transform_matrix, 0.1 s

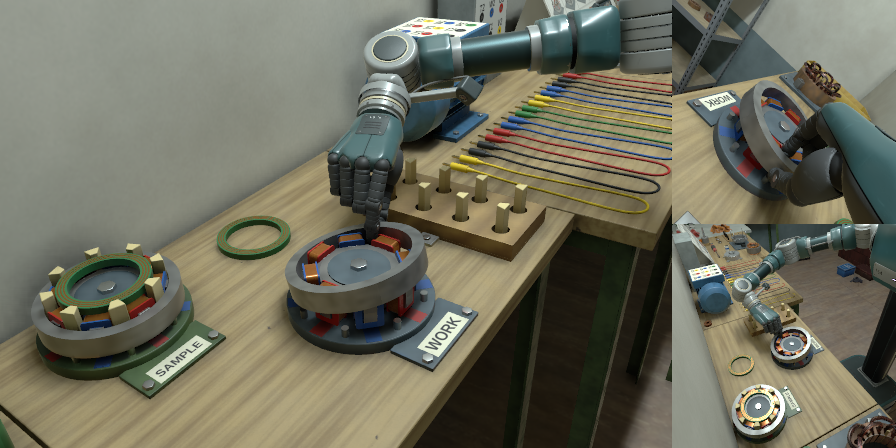R 522 -66 51, -14 36 -92, -30 87 39, 0, tips 16 38 124, 16 59 125, 7 45 63, -10 43 56, -22 42 51. Base. Camera 179 420 418, 54 -66 -51, -79 -60 -6
matrix: -0.943 -0.305 -0.135 0.522 -0.333 0.870 0.362 -0.066 0.007 0.387 -0.922 0.051; gripper: 0.000; thumb: 0.016 0.038 0.124; index: 0.016 0.059 0.125; middle: 0.007 0.045 0.063; ring: -0.010 0.043 0.056; little: -0.022 0.042 0.051
base: 0.000 0.000 0.000

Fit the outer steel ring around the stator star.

matrix: -0.941 -0.304 -0.146 0.522 -0.337 0.861 0.382 -0.065 0.010 0.409 -0.913 0.046; thumb: 0.016 0.057 0.116; index: 0.023 0.026 0.107; ring: -0.010 0.042 0.056; little: -0.021 0.041 0.052
